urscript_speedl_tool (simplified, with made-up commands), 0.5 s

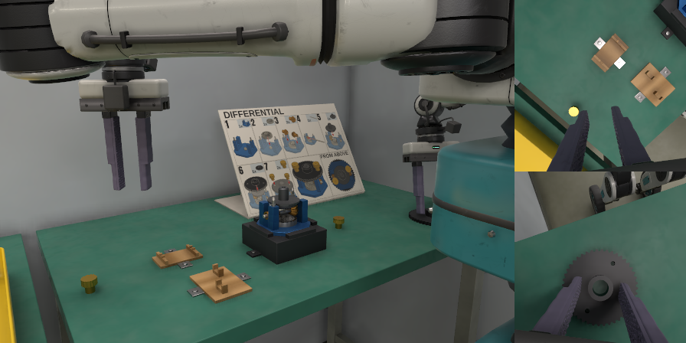R 438 325 968, 2 97 -24, -100 0 -8, 56. L -209 168 652, 0 100 0, 100 0 -8, 34. Base. Camera 351, 0 23 97, 100 1 0

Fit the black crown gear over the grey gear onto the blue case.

right: speedl(in_tool([0.010, 0.012, -0.020, 0.00, 0.00, 0.01]), a=5)
right: rq_move(254)
left: speedl(in_tool([0.000, 0.000, 0.000, 0.00, 0.00, 0.00]), a=5)
left: rq_move(187)
set_base([0.000, 0.000, 0.000])
